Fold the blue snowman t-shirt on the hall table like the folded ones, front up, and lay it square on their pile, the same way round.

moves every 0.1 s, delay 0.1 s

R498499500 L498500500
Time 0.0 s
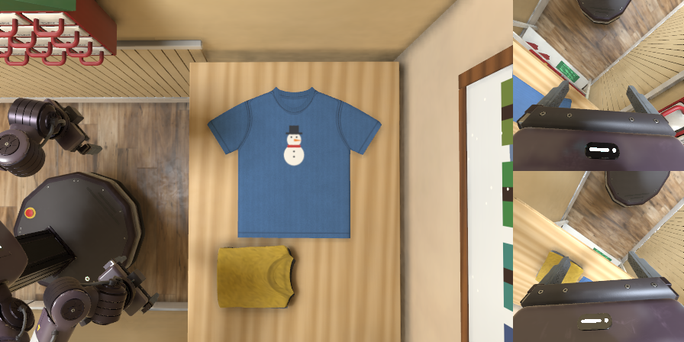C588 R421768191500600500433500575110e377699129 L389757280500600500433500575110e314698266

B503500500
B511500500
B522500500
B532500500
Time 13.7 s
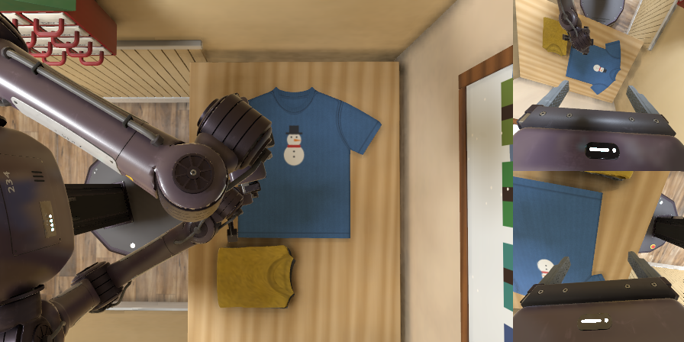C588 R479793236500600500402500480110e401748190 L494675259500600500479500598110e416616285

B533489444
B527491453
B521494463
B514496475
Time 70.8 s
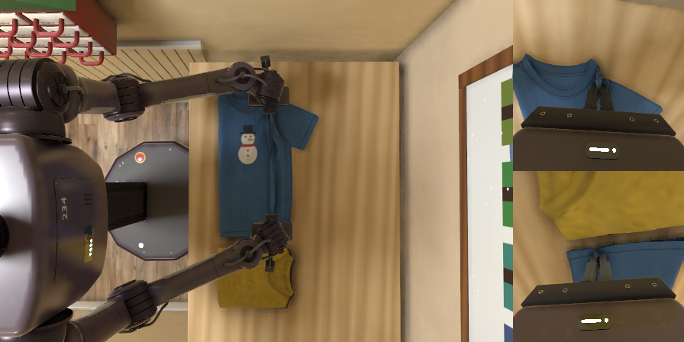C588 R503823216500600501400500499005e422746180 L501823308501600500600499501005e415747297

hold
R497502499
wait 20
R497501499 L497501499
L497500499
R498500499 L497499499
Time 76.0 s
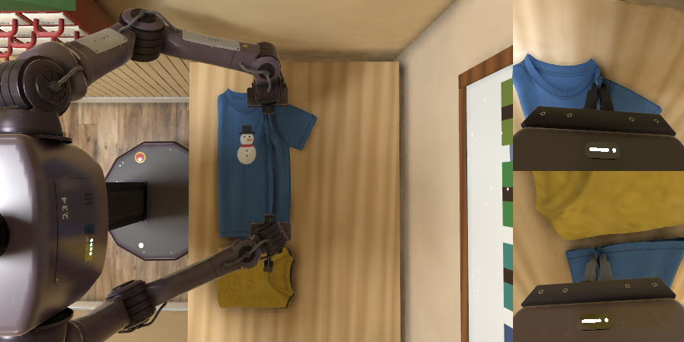C588 R502823216499600501400499499005e421746180 L501823308500600500600500502005e432728328

R499498499500500499500 L498497499e512486508
R497494499499500499500 L497493499e505491506
R496491499499500499500 L496490499
R495488499500500498500 L495488500500500499500
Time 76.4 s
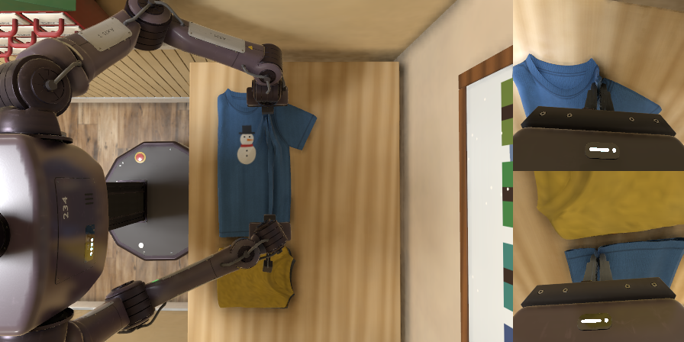C588 R502822216500600500400500499005e421747179 L500822308500600500600500502005e435722333

R493487498 L494486500
R493486499500500499500 L493485503500500499500
R491485503499500499500 L491485505500500498500
R490483505499500498500 L490485509
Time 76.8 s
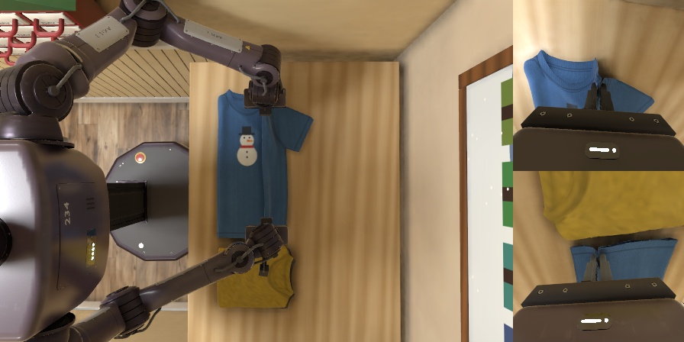C588 R500817214502600501400502499005e417747177 L499816305501600500600499501005e433721336

R499501506500500500500 L497501504499500500500 B500500500
L497501504
hold
hold
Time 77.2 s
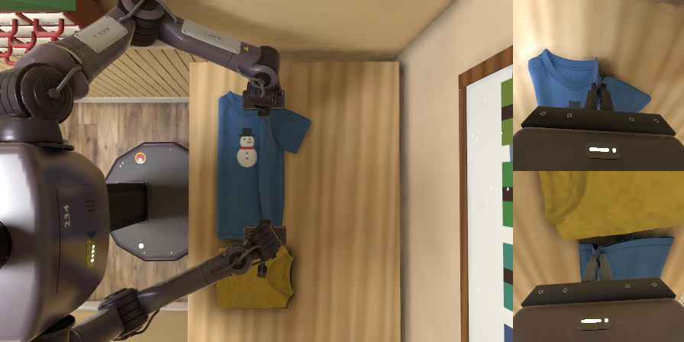C588 R499816215502600501400502499005e416747177 L498815304502600500600498501005e433721336

hold
L498500501
L498500498
L499500496
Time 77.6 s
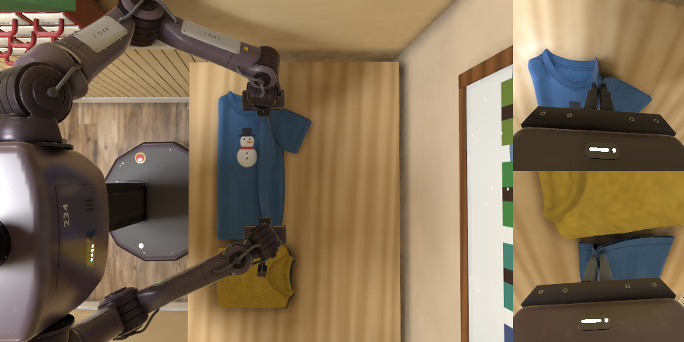C588 R499816215502600501400502499005e416747177 L498815304502600500600498501005e433721336

R499499502499500500500 L500500495
hold
L500500504 B500500500
hold
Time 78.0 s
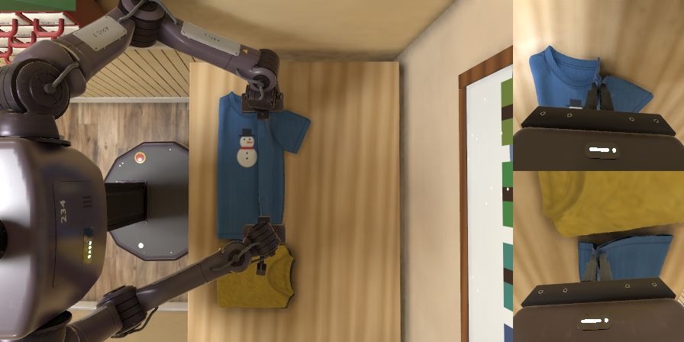C588 R499815215502600500400502499005e416747177 L498815302502600500600498501005e433722335

hold
R499499502
hold
hold
Le498505496
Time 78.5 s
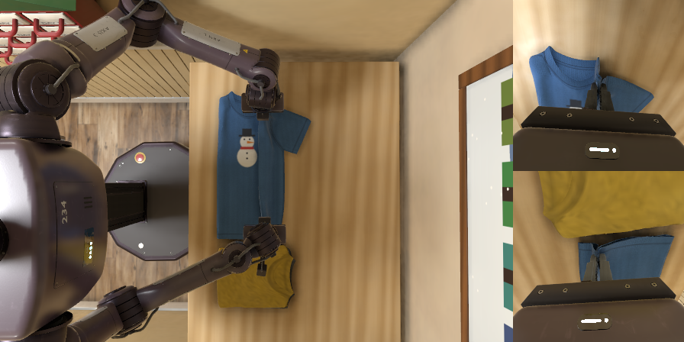C588 R499815215502600500400502499005e416747177 L498815302501600499600499501005e433722335

Le492513491
L498501501e489520485
Le488522482
Le488522479
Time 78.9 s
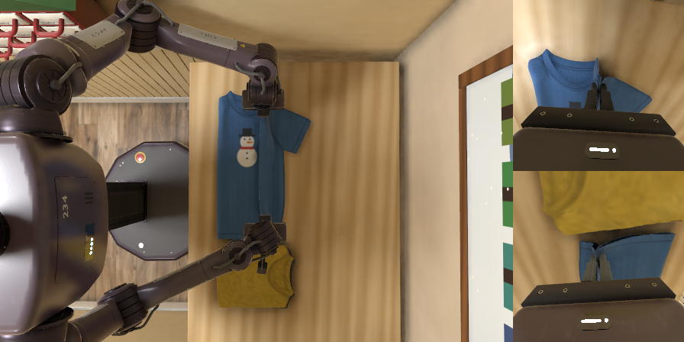C588 R499815217502600500400502499005e417747177 L498816304502600499600498501005e430726332

Le489521477
Le490519476
Le490518474
Le491517473
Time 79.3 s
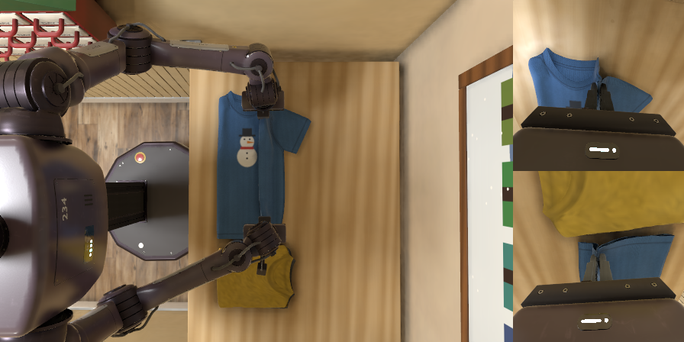C588 R499816216502600500400502499005e416747177 L498816303501600499600499501005e424736322

Le491515473
L499499499e492513473
Le492511473
Le492509475
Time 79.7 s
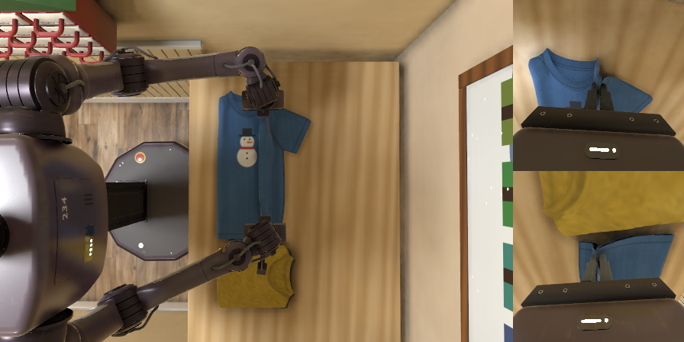C588 R499816216502600500400502499005e416747177 L498816304501600499600499501005e419743310

Le491507477
L499499500e491506480
Le492505483
Le493504485
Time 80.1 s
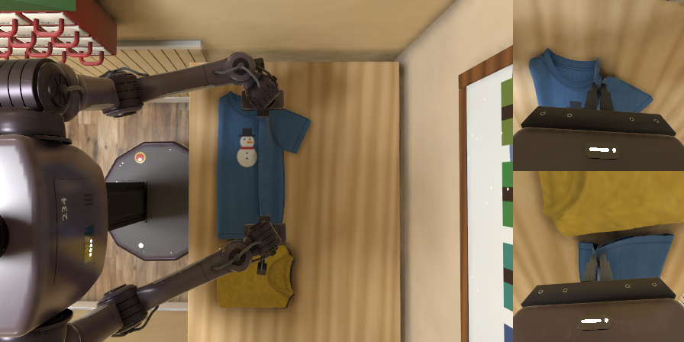C588 R499816216502600500400502499005e416747177 L498816304501600499600499501005e414746300

Le493503487
Le494502489
hold
hold
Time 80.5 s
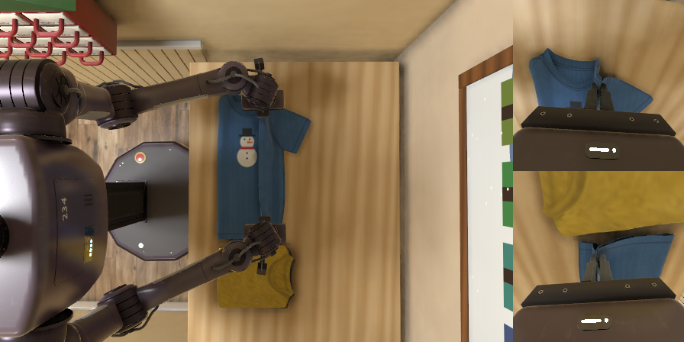C588 R499815216502600500400502499005e416748177 L498816303501600499600499501005e411748293

hold
R496495499500501500500 L497494500502501500500
R493490498 L494489501503501500500
R491488497500501500500 L492487502503501499500
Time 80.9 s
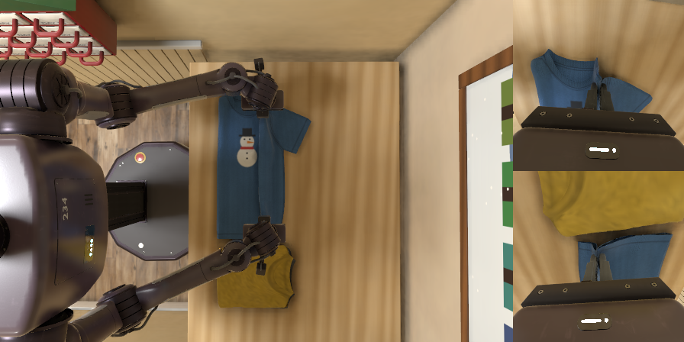C588 R498814216502600500400502500005e416748177 L497814304502600501600498500005e410748293

R489487497 L491486502503500499500
R489485498 L490485502503500500500
R488485498 L490485502503500500500
R487485498500500499500 L489484502503500499500
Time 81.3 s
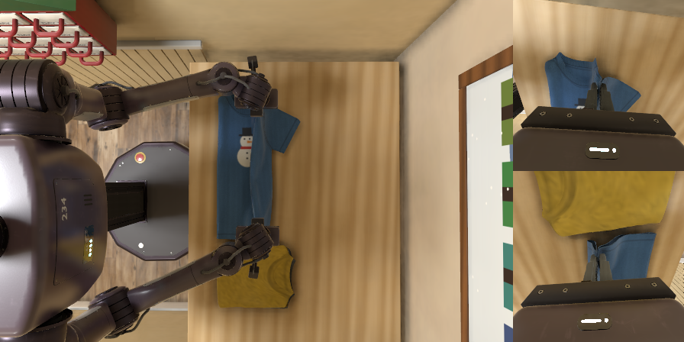C588 R493807215502600500400502500005e410748176 L493807305503600506600497499005e405748292

R486485498 L488484501503500499500
R485483499 L487483500503500500500
R485484499500500499500 L487484500503500500500
R491491499 L492491500
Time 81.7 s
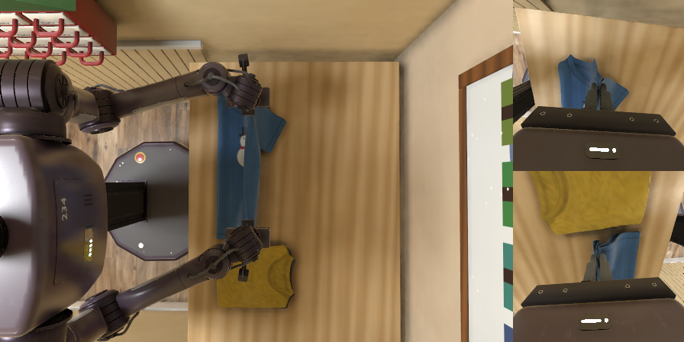C588 R488801215504600500400504500005e406749174 L488801306504599510600497499005e400749290

L497497499
hold
hold
hold
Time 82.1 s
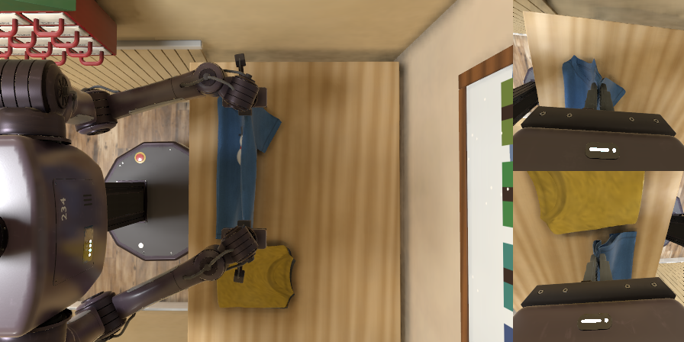C588 R487800214504600500400504501005e404749173 L487800306503599511600497499005e399749290

hold
hold
L498499500
L498499500
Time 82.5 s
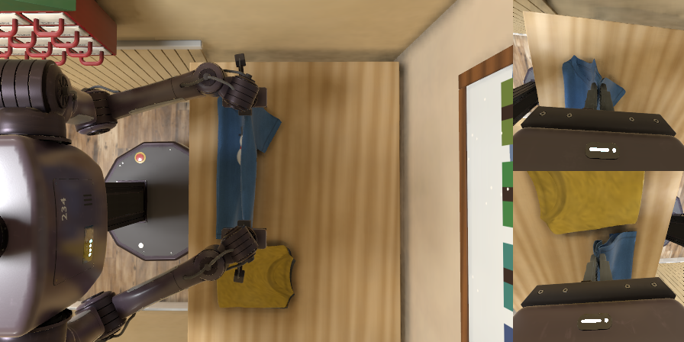C588 R487800214504600500400504501005e404749173 L487800306503599511600497499005e399749290

hold
L499499499
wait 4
R492492500 L493492500501500499500
R485484500 L486486500502501498500e484498499
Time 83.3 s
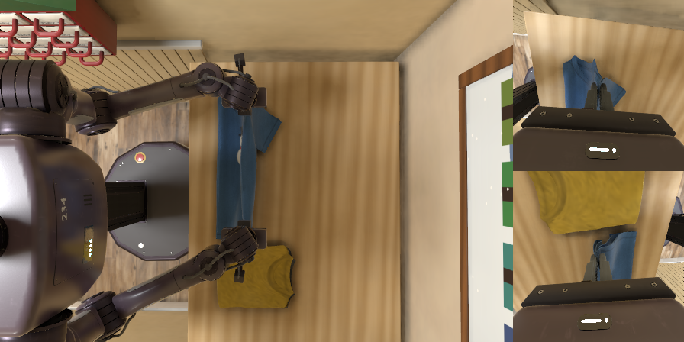C588 R487800214504600500400504501005e404749173 L487800306503599511600497499005e398749290

R481482499500500499500 L482483499503501498500e481498499
R481484499 L482484499503500499500e484498498
R482485499500500499500 L483485499502500499500e485498497
R483487499 L483487500502500499500e485497496
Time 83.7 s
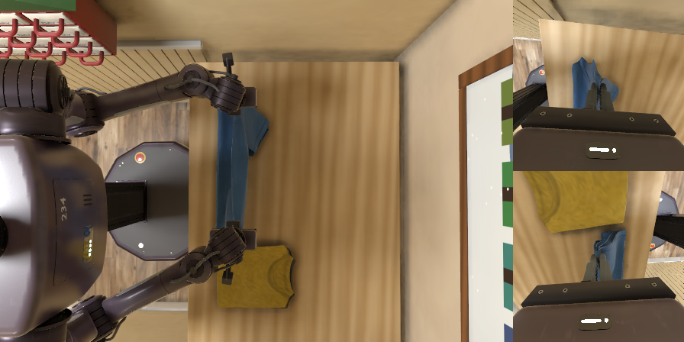C588 R479793215505600500400505501005e398748170 L480793306506599514600494498005e390748288

R483488500500500499500 L483488500502500499500e485497496
R482489500 L483489500e484497497
R482491499500500499500 L482491500502500499500e484496498
R482492499 L483492499e485495498
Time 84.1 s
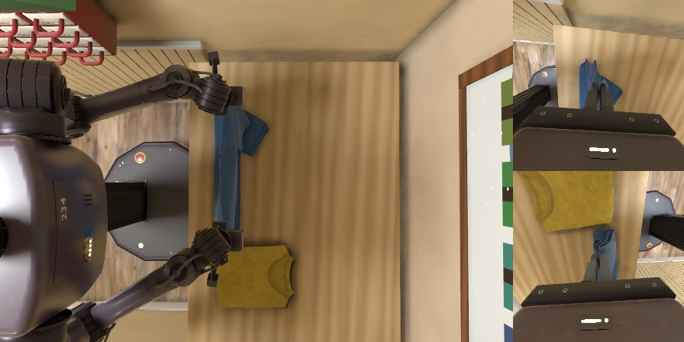C588 R472788215507600500400507501005e393748166 L473788306507598516600493498005e383746286

R483493499 L484493500
R484494500500500499500 L485494500501500500500
R486495500 L486494500
R487496500 L488495499501501499500
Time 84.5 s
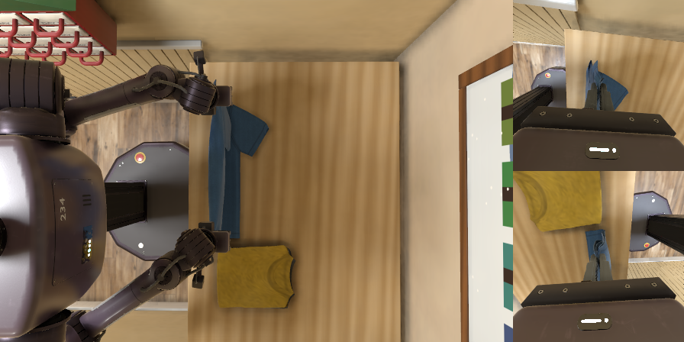C588 R465785215508600500400508501005e389746161 L466785306508598518600492498005e376744285

L493498499
R497499499 L497499500500500500500
hold
hold
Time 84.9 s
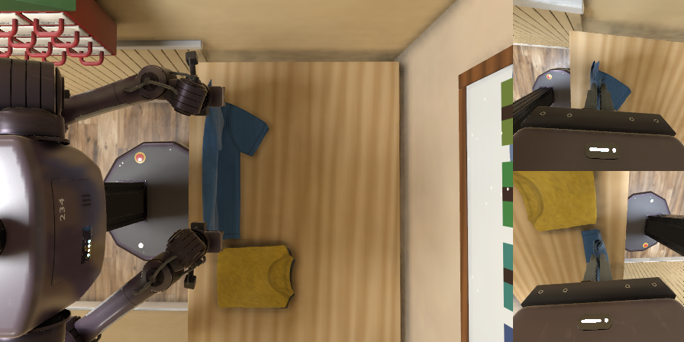C588 R462784215508600500400508500005e388745159 L463784306509598519600491497005e372742285

hold
hold
hold
hold
